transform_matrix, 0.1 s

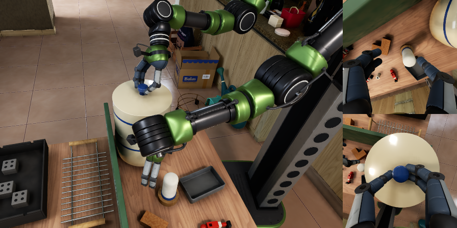R 652 134 329, 34 22 -92, 54 -84 0, 25, tips 0 -21 144, 12 20 146, -12 22 146. L 608 369 200, 3 0 -100, -31 -95 -1, 76, tips 0 46 146, 12 -47 147, -12 -47 147. Base. Camera 640 788 806, -11 -74 -67, -99 5 10
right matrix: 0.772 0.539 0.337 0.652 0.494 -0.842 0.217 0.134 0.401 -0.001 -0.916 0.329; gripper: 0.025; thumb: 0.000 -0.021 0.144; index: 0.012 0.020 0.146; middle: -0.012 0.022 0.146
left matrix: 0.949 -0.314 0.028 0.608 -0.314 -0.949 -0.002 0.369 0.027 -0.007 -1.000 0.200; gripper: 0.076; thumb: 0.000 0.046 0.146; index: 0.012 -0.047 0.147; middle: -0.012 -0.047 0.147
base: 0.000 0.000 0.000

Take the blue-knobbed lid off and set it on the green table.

right matrix: 0.772 0.539 0.337 0.652 0.494 -0.842 0.217 0.134 0.401 -0.001 -0.916 0.330; gripper: 0.010; thumb: 0.000 0.007 0.130; index: 0.012 -0.002 0.137; middle: -0.012 -0.004 0.136
left matrix: 0.949 -0.314 0.028 0.608 -0.314 -0.949 -0.001 0.369 0.027 -0.008 -1.000 0.200; gripper: 0.084; thumb: 0.000 0.051 0.146; index: 0.012 -0.050 0.147; middle: -0.012 -0.050 0.147
